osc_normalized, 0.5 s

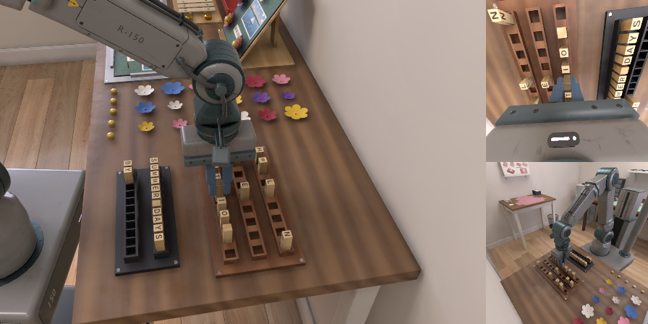R 465 47 57, 1 0 -100, -98 -19 -1, 13. Camera 495 -490 611, 1 73 -68, 100 1 3

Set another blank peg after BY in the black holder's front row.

[-0.369, 0.049, 0.281, 0.000, 0.000, 0.000, 1.00]
